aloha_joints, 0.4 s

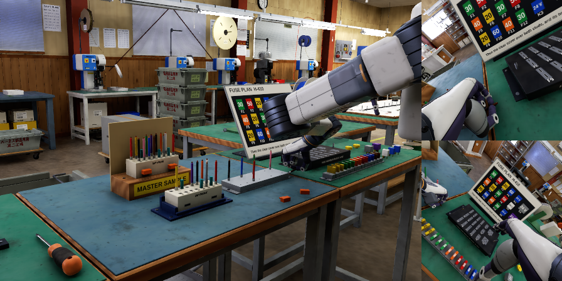R joints 10 138 -50 129 -36 3 155, 356 -471 209, 0 0 -100, 100 0 0, 96, tips 15 -12 123, 21 106 124, 4 106 125, -13 107 122, -28 104 102. L joints 63 -11 -98 76 -157 76 -81, 487 -226 10, 6 -14 -99, -100 6 -6, 0, tips 18 -37 106, 19 -52 108, 6 -44 67, -10 -40 60, -21 -40 54. Torso joints 701. Base. Camera -24 963 372, 58 -79 -20, -80 -59 2
[1.098, -0.199, -1.716, 1.324, -2.743, 1.320, -1.417, 0.00, 0.018, -0.037, 0.106, 0.019, -0.052, 0.108, 0.006, -0.044, 0.067, -0.010, -0.040, 0.060, -0.021, -0.040, 0.054, 0.170, 2.416, -0.874, 2.260, -0.635, 0.047, 2.707, 1.00, 0.015, -0.012, 0.123, 0.021, 0.106, 0.124, 0.004, 0.106, 0.125, -0.013, 0.107, 0.122, -0.028, 0.104, 0.102, 0.701, 0.000, 0.000, 0.000]

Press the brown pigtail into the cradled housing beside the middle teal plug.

[1.059, -0.059, -1.675, 1.490, -2.861, 1.182, -1.282, 0.00, 0.018, -0.040, 0.104, 0.019, -0.048, 0.105, 0.006, -0.044, 0.064, -0.010, -0.041, 0.057, -0.021, -0.040, 0.052, 0.169, 2.417, -0.873, 2.260, -0.635, 0.047, 2.707, 1.00, 0.015, -0.012, 0.123, 0.021, 0.106, 0.124, 0.004, 0.106, 0.125, -0.013, 0.107, 0.122, -0.028, 0.104, 0.102, 0.701, 0.000, 0.000, 0.000]
